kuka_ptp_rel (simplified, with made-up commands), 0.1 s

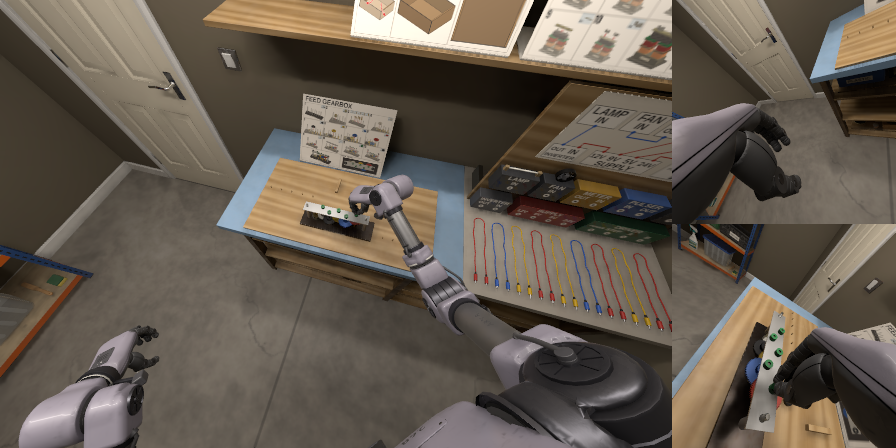R joints 17 16 91 34 -75 -29, 560 -317 146, 0 0 -100, 87 50 1, 0, tips 15 41 124, 21 51 125, 5 49 125, -11 40 61, -27 38 56. L joints -9 36 122 26 -72 19, 441 389 206, 0 0 -100, -100 0 0, 44, tips 15 -18 124, 23 -76 126, 5 -76 125, -13 -76 122, -34 -77 109. Torso joints 797. Base. Head -29 62. Camera 216 -32 871, 41 -23 -88, -49 -87 0

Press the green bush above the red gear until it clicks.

R: PTP_REL {A1 -0.15, A2 -0.15, A3 -0.37, A4 -0.08, A5 0.45, A6 -0.26}
R: SET_middle({middle_x 0.0, middle_y -0.5, middle_z -1.0})
R: SET_ring({ring_x -0.1, ring_y 1.2, ring_z -0.8})
R: SET_little({little_x 0.0, little_y 1.0, little_z -0.6})
L: GRIP(43.9)
